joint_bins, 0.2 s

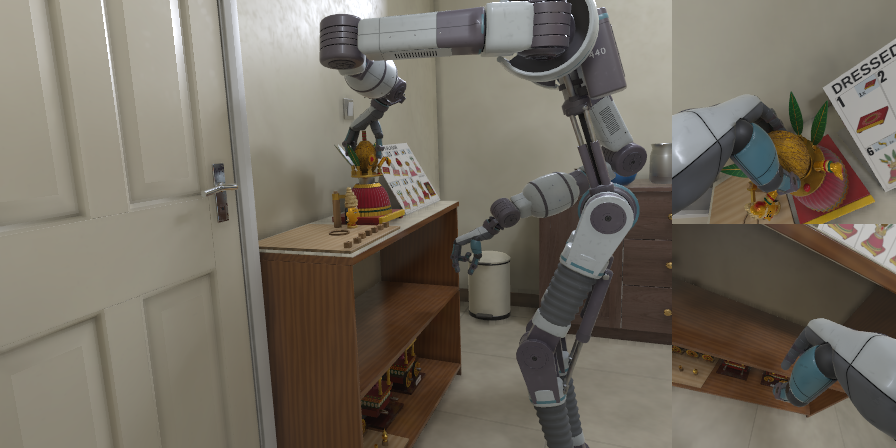R joints -17 37 -18 115 -11 -36 62, 359 -262 621, 11 16 -98, 98 -15 8, 15, tips 21 33 153, 23 82 155, 9 54 93. L joints 108 21 -101 109 52 -80 93, 660 -107 1062, 0 1 -100, -100 2 0, 74, tips 21 -8 153, 30 -102 155, 6 -103 155. Torso joints 533. Base. Camera -133 1552 1119, 48 -86 -16, -87 -48 -6

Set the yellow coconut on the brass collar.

128 128 128 128 128 128 128 32 128 128 128 128 128 128 128 128 128 127 128 127 128 127 128 128 127 128 131 129 128 126 128 128 127 128 128 128 128 128
